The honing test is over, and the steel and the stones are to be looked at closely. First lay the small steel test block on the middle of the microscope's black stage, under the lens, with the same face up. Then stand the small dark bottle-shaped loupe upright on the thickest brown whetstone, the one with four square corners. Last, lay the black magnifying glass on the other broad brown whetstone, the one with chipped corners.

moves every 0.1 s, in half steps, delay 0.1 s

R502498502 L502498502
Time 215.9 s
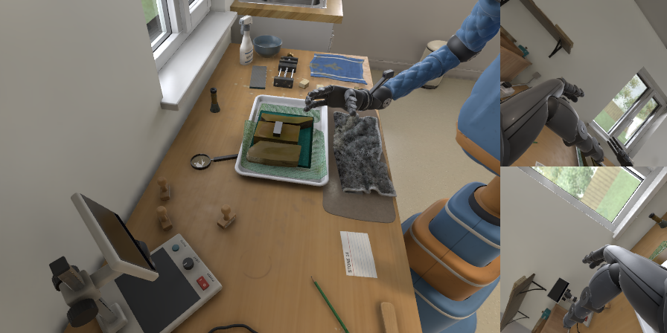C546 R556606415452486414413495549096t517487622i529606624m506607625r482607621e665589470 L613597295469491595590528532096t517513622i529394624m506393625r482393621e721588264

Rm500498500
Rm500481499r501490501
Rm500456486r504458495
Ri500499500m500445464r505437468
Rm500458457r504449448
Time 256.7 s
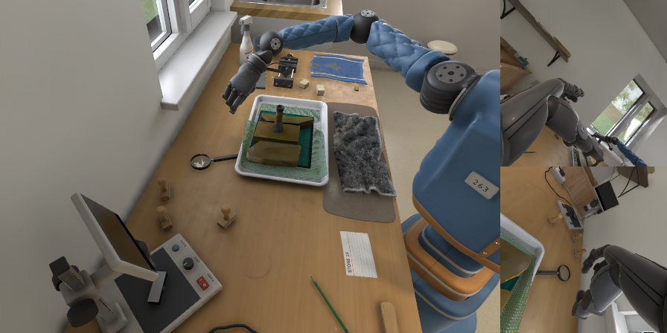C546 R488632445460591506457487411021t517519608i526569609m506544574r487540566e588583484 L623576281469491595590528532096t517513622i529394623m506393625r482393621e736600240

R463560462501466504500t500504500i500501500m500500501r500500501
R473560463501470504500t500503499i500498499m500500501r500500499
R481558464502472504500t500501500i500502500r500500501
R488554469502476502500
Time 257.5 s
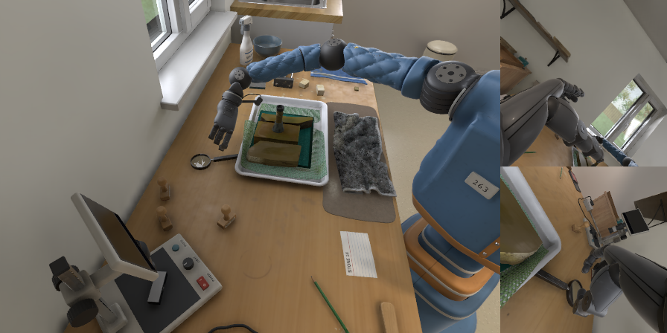C546 R476658429458590488499486401018t517523607i526570609m506544575r487540567e566598467 L623576281469491595590528532096t517513622i529394623m506393625r482393621e736600240

hold
hold
hold
R498510498t500501500i500498499
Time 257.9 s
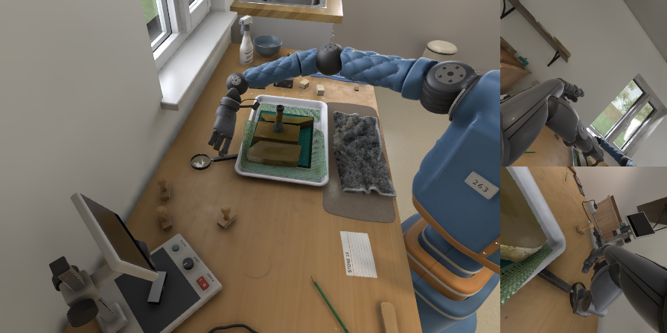C546 R476660428458590487501486401018t517523607i526571609m506544575r487540567e565599466 L623576281469491595590528532096t517513622i529394623m506393625r482393621e736600240

R492524497t500504499i499496498m500500498r500500498
R490532497t500502500i500498500m500500499r500500499
R492530497t500500501i500500501m500500501
R496528499m500500501r500500501
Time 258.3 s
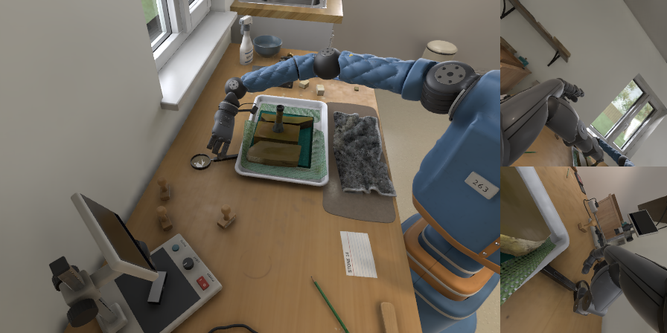C546 R474666427458590487501486401014t517525607i526568608m506544574r487540566e562603461 L623577281469491595590528532096t517513622i529394623m506393625r482393621e736600240

R498524500t500499500i500501500
R500520500
R502514500
hold
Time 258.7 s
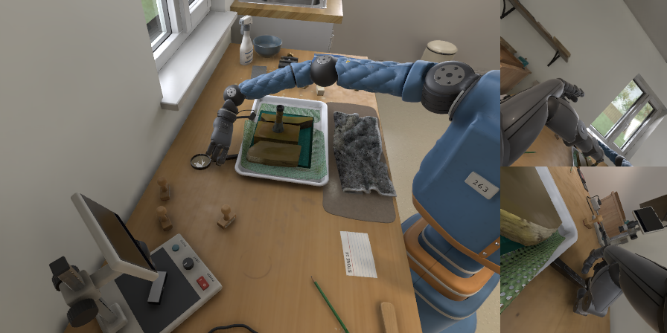C546 R473671427458590487501486401016t517524608i526569609m506544575r487540567e560605459 L623576281469491595590528532096t517513622i529394623m506393625r482393621e736600240

hold
hold
Rt500502500i500497500
Rt500505500i499495500
hold
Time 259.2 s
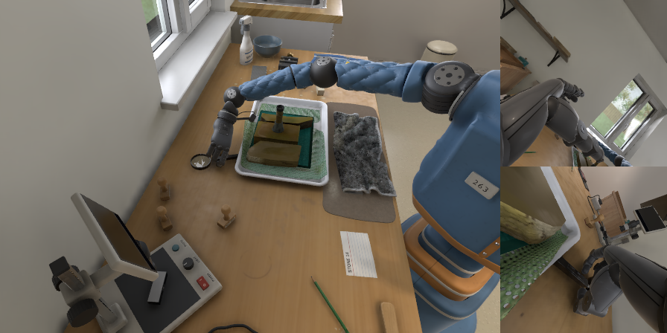C546 R473672427458590487501486401013t517526607i526566609m506544575r487540567e560606459 L623577281469491595590528532096t517513622i529394623m506393625r482393621e736600240

Ri499495500
Ri499495500
Rt500501500i499495500
Rt500502500i500495500
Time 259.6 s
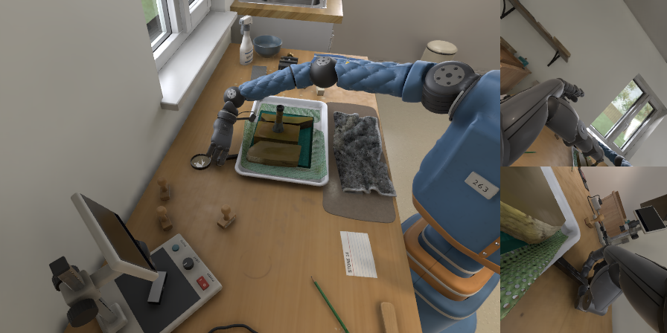C546 R473672427458590487501486401006t517529607i525560609m506544575r487540567e560606459 L623576281469491595590528532096t517513622i529394623m506393625r482393621e736600240

Rt500503500i500495500
Rt500503500i500495500
Rt500499500i500499500
Rt501506497i500494496m500500499r500500498
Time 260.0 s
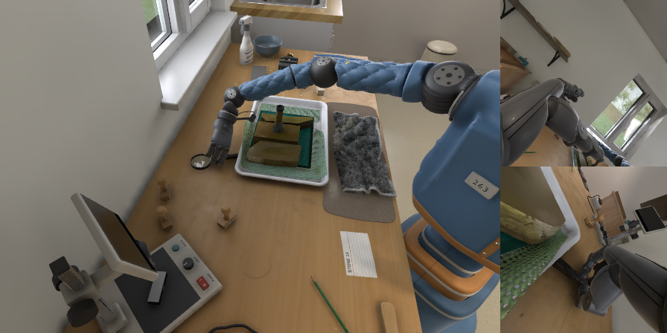C546 R473672427458590487501486401003t517531608i525556609m506544575r487540567e560606459 L623576281469491595590528532096t517513622i529394623m506393625r482393621e736600240

Rt502514494i499488492m500500497r500500497
Rt503518491i499485489
Rm500500497r500500497
Rt503519491i499482488m500500497r500500497
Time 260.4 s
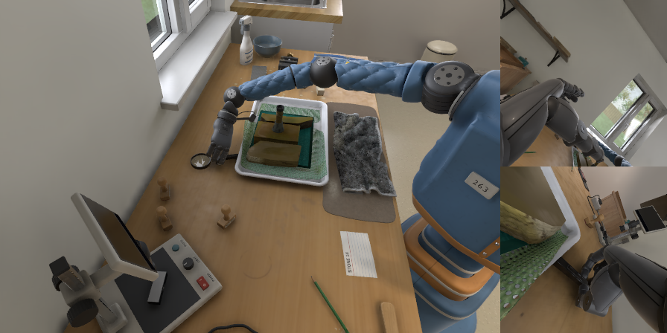C546 R473672427458590487501486401002t517532607i525556609m506544572r487540564e560606459 L623576281469491595590528532096t517513622i529394623m506393625r482393621e736600240

Rm500500497r500500497
Rm500500497r500500497
R500496500m500500497r500500497
R494488499e494510489
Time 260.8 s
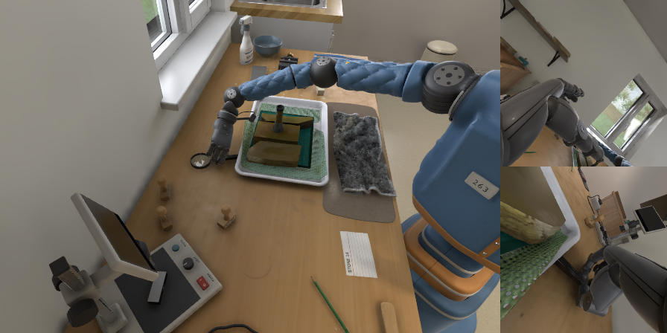C546 R473672427458590487501486401001t517532607i525556609m506544568r487540560e560606459 L623576281469491595590528532096t517513622i529394623m506393625r482393621e736600240

R490476497m500500497r500501498e492510487
R492464497
R494454497
R498454500m500501498r500501499
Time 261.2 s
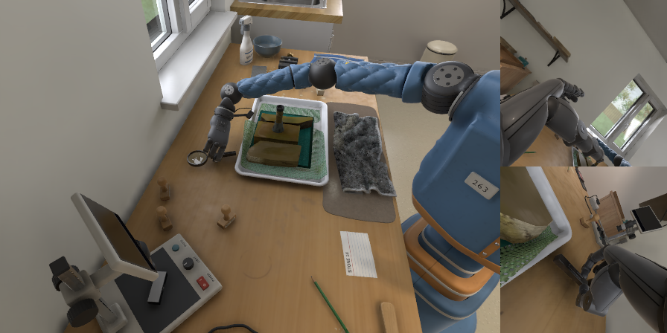C546 R470666427458590487501486401001t517532607i525556609m506544565r487541558e560606458 L623576281469491595590528532096t517513622i529394623m506393625r482393621e736600240

R502462500
R504476499
hold
hold
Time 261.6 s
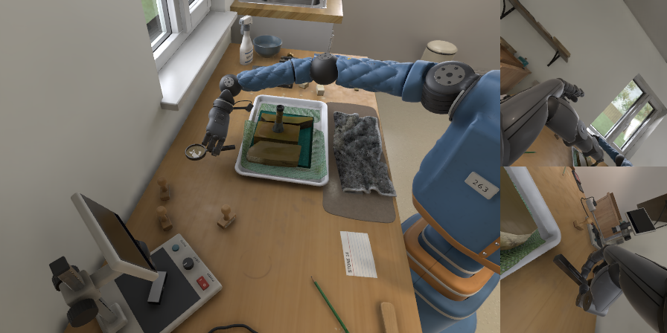C546 R470661426458590487501486401002t517532607i525556609m506545563r487542557e560604459 L623576281469491595590528532096t517513622i529394623m506393625r482393621e736600240

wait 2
R506478501
R512456502
R525440503500502502500
R539436503500506502500
